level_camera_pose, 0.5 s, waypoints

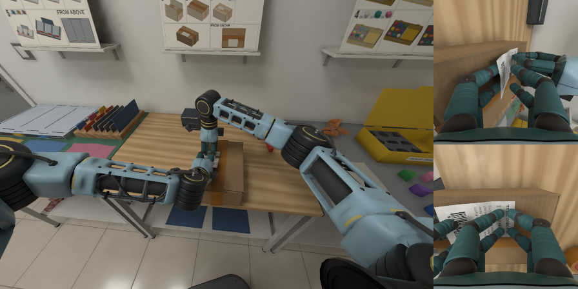R -27 443 433, -1 100 0, 13 0 99, 4, tips 18 -10 131, 19 10 131, -19 11 131, -19 -10 131. L -37 427 350, 10 57 81, 7 -82 57, 14, tips 19 15 131, 19 -15 132, -19 -15 131, -19 15 131. Base. Head -14 43. Camera 563, 0 68 73, 100 0 0
R493611358499600500513500599004t500500500i500500500m500500500r500500500 L491607338510557581507418557014t500500500i500500500m500500500r500500500 B500500500 E500500

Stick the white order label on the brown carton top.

R493612358500600500513500599006i500501501r500501500 L490606331511559580508419558013t500501500i500500499
